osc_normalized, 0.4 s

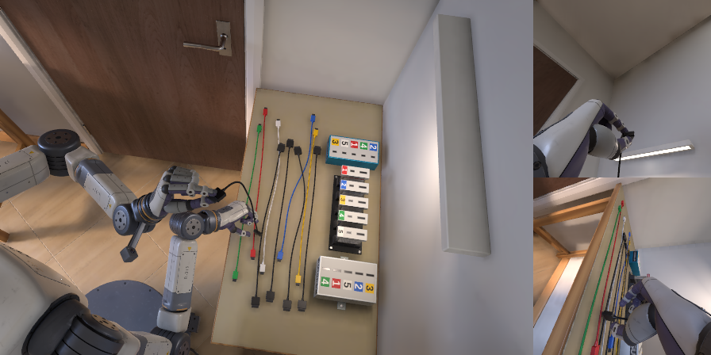R 508 -306 850, 6 -68 -73, 100 -1 9, 17, tips 15 24 124, 15 69 125, 6 43 74, -10 40 66, -22 39 60. L 411 -271 1274, 45 -88 16, -20 -27 -94, 0, tips 17 -38 124, 17 -56 126, 7 -45 63, -10 -43 56, -22 -41 51. Base. Camera 207 -480 2000, 37 17 -91, 50 -86 4

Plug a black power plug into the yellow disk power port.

[0.000, -0.006, -0.009, -0.002, 0.008, -0.003, 0.63, 0.000, 0.000, 0.000, 0.000, 0.000, 0.000, 0.000, 0.000, 0.000, 0.000, 0.000, 0.000, 0.000, 0.000, 0.000, -0.003, -0.001, 0.001, 0.000, 0.000, 0.000, 1.00, 0.000, 0.000, 0.000, 0.000, 0.000, 0.000, 0.000, 0.000, 0.000, 0.000, 0.000, 0.000, 0.000, 0.000, 0.000, 0.000, 0.000, 0.000]
